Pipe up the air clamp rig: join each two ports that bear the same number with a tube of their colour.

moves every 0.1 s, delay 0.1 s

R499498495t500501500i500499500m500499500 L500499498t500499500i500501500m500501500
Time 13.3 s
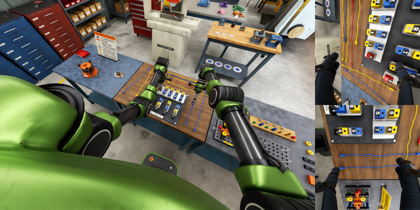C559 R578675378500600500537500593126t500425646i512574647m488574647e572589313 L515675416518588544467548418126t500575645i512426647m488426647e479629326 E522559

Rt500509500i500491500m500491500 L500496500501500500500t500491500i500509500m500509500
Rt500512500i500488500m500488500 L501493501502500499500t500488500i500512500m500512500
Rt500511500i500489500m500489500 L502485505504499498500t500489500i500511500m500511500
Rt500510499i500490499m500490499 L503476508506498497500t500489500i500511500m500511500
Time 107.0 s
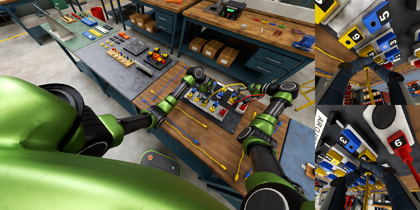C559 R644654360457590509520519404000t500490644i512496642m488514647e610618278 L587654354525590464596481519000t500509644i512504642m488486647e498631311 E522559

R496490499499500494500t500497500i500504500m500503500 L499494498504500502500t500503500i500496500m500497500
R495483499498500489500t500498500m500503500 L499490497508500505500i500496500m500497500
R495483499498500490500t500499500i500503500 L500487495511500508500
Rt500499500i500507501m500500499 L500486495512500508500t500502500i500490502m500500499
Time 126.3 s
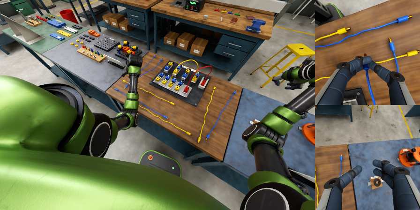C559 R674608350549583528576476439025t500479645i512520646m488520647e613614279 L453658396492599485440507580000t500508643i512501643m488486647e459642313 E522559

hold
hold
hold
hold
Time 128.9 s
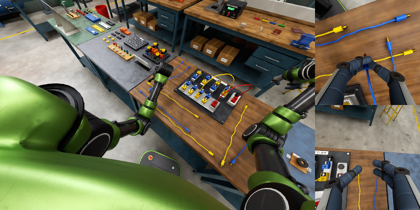C559 R674608350549583528576476439025t500479645i512520646m488520647e613614279 L503657384495600495457503590000t500509644i512501643m488487647e476643305 E522559

L529499488499504499500 B503510513
L525499489500503499500 B503509511
L520499490 B503508509
L516499492500502500500 B502506507
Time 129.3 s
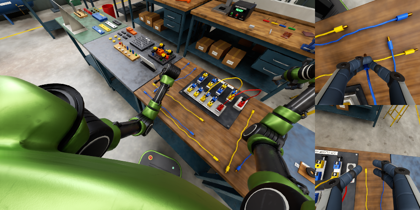C559 R674608350549583528576476439025t500479645i512520646m488520647e613614279 L514657380496600494461504592000t500509644i512501643m488487647e480642304 E522559

L511499495 B502504505
L508499496 B501502503
L505499497
L504500496 B500501502
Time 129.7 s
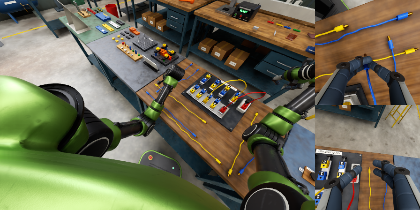C559 R674608350549583528576476439025t500479645i512520646m488520647e613614279 L518657378495600494463504593000t500509644i512501643m488487647e482642304 E522559

L505499495501501500500 B502502503
L508500494 B503504506
L511500493500502500500 B504506507
L515500490500502500500 B505507510
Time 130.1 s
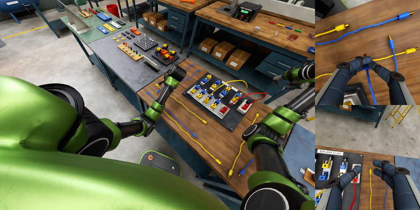C559 R674608350549583528576476439025t500479645i512520646m488520647e613614279 L520657377495600495464503593000t500509644i512501643m488487647e482642304 E522559

L519499487500503500500 B506508511
L523499484500503499500t500492498m500518491 B506509513
L526499482500504499500 B507511514
L527499480500504499500 B508511516
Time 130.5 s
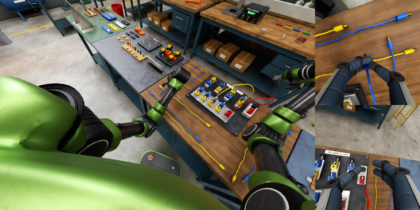C559 R674608350549583528576476439025t500479645i512520646m488520647e613614279 L527657373495600495466503594000t500509644i512501643m488487647e485642302 E522559

L529499479500505500500t500490496i500503499m500518492 B508512517
L531500478500505500500 B508513518
L533499476500505500500 B509514519
L533499474500505499500 B510513519
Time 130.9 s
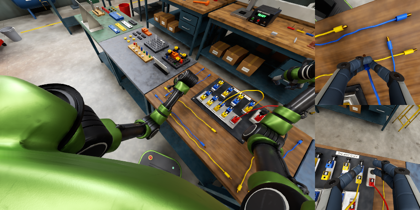C559 R674608350549583528576476439025t500479645i512520646m488520647e613614279 L536657367495600495471503596000t500510645i512502643m488488646e489641299 E522559

L534499474500505499500 B510513520
L534500473499505500500 B509514520
L533500472499505500500 B509514519
L531499472500505500500 B509513518
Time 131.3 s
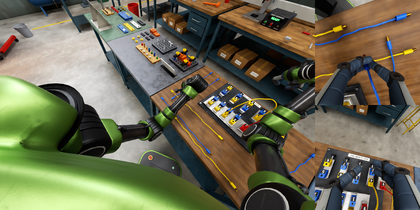C559 R674608350549583528576476439025t500479645i512520646m488520647e612614280 L547657360495600496476503597000t500510645i512502643m488488646e493640297 E522559

L529498473500505499500 B509513518
L528499474500504499500 B508513517
L526499475500504499500 B508512516
L524499477500504500500 B507510515
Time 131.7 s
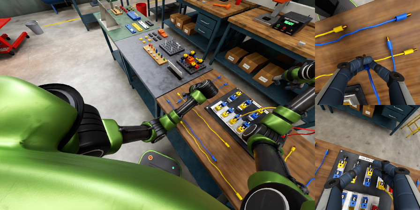C559 R674608350549583528576476439025t500479645i512520646m488520647e613614279 L558657350494600496482503598000t500510645i512502643m488488646e498639294 E522559

L522499479 B507509513
L519499481500503500500 B506508511
L515499483 B505507510
L512500486500502499500 B503505508
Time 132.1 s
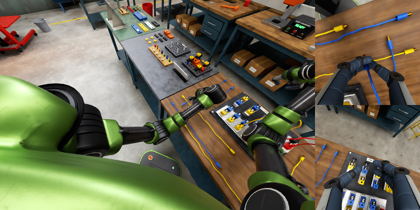C559 R674608350549583528576476439025t500479645i512520646m488520647e613614279 L566657343494600496486503599000t500510645i512502643m488488646e502637291 E522559

L508499490500502499500t500489495 B503504506
L505499492
L503499496500501500500
L501499498
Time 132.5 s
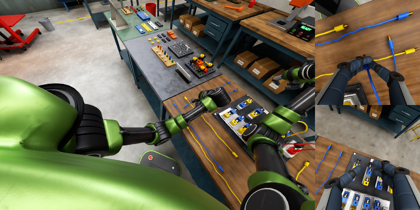C559 R674608350549583528576476439025t500479645i512520646m488520647e613614279 L570657339494600496488503599000t500510645i512502643m488488646e504637290 E522559

hold
hold
hold
hold
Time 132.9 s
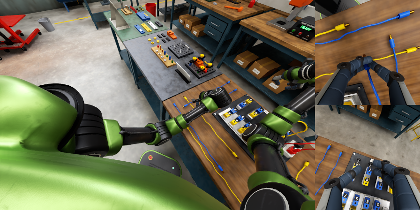C559 R674608350549583528576476439025t500479645i512520646m488520647e613614279 L570657339494600496489503599000t500510645i512502643m488488646e504636290 E522559

E493499
L499499499 E471495
E439489
E404482
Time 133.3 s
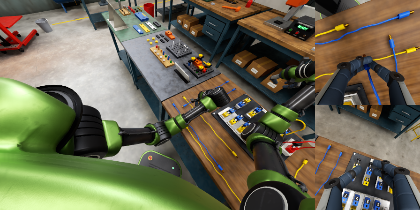C559 R673608353548583528576476440025t500479645i512520646m488520647e612614280 L569657340494600496487503599000t500510645i512502643m488488646e503636290 E521559

E377477
E360474
E357474
E369476
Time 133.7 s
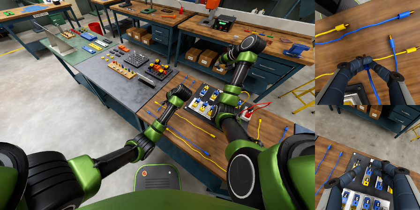C554 R600609416530583547595476482025t500479645i512520646m488520647e579615324 L514658357497600494443503582000t500510645i512502643m488488646e478638283 E494554

E393481
E428487
hold
hold
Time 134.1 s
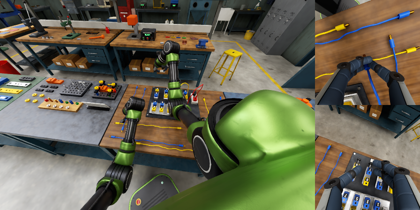C549 R509611439506583556593476526025t500479645i512520646m488520647e531617348 L458660348500600493413503548000t500510645i512502643m488488646e459639266 E467549

hold
hold
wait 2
R499500499
R495504500502500500500t500503499i500498499m500498499
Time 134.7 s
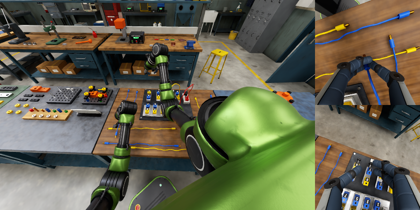C548 R490611439501583556591476534025t500479645i512520646m488520647e520617350 L448660344501600493409503540000t500510645i512502643m488488646e456639262 E462548

R489511503504500501500t500513495i500490497m500490497
R479522506508501501500t500503499i500498500m500498499
R469533510511501501500t500512495i500490497m500490497
R461542513514501501500t500495503i500502502m500502502 Lt500488495m500517493
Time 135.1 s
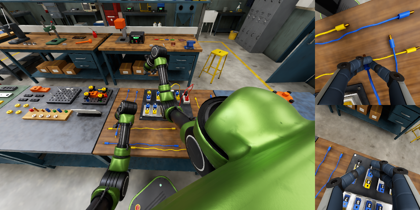C548 R487614440500581559591475533011t500487643i512515645m488515645e519619348 L448660344500600493409503540000t500510645i512502643m488488646e456639262 E462548

R457547514516500501500t500506499i500495499m500495499
R455550514517500501500t500493503i500505502m500504502
R455551514517499500500t500495502
R455551514516499500500
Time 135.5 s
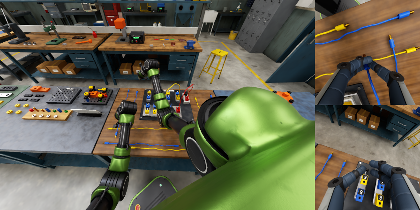C548 R474629446500570571592471528008t500488643i512513645m488513645e515627340 L448660344501600493409503540000t500509645i512502643m488487646e456639262 E462548

R456551513516498500500i500502501
R458552511516497500500
R461551510515497499500
R468549507513497499500
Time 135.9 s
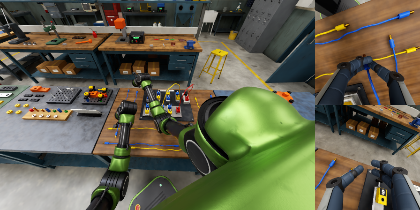C548 R459646451499557582591466524018t500482645i512517647m488516646e511631334 L448660344500600493409503540000t500509645i512502643m488487646e456639262 E462548

R475544504511498499500
R484539501508498500500
R491532500505499500500
R496524499
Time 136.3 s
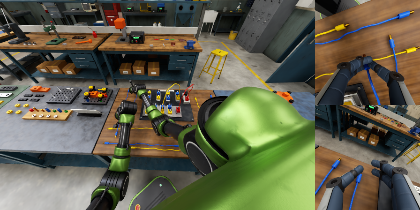C548 R450661454498546589590462522018t500482645i512517647m488516646e508632331 L448660344500600493409503540000t500509645i512502643m488487646e456639262 E462548

R498515499
R500508498
R500502498
hold
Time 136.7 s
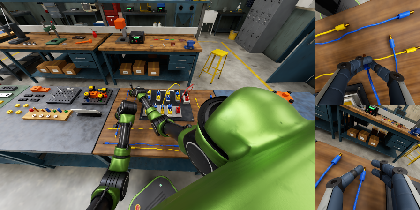C548 R449668454497544590590462521018t500482645i512517647m488516646e508632331 L448660344500600493409503540000t500509645i512502643m488487646e456639262 E462548

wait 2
R499502498t500502500i500498500m500499500
R498505497500502500500t500507497i500494498m500495498
R497510496500503500500t500503499i500497499m500498499
R496512496500504500500t500499501i500501501m500501501
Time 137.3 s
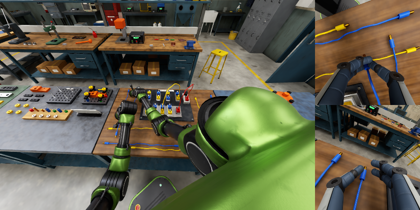C548 R449669454497544590590462521016t500483645i512516647m488516646e508632331 L448660344501600493409503540000t500509645i512502643m488487646e456639262 E462548

R497513497i500502501
R498512498m500502501
R500511498i500501500
R500510498
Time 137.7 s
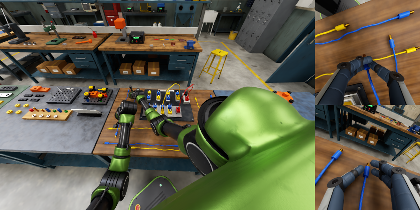C548 R448674453501544590591462518015t500484646i512515647m488515647e506631331 L448660344501600493409503540000t500509645i512502643m488487646e456639262 E462548

R500508498
R500506498
Rt500499500
hold
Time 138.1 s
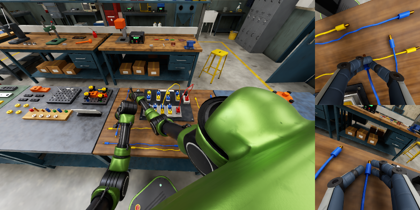C548 R448676453501544590591462518014t500484645i512516647m488516647e506631332 L448660344500600493409503540000t500509645i512502643m488487646e456639262 E462548

hold
R501503498t500497501
Rt500496501
hold
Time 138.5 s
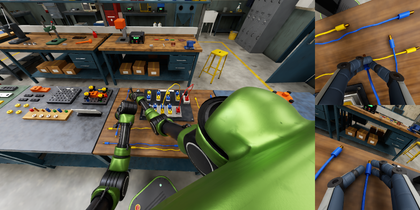C548 R448676453500543590591462518014t500485645i512516647m488516647e506631332 L448660344501600493409503540000t500509645i512502643m488487646e456639262 E462548

Rt500502501i500496500m500496500
R501504498t500503501i500495500m500495500
R501506498t500504501i500495500m500495500
Rt500502500i500495500m500499500
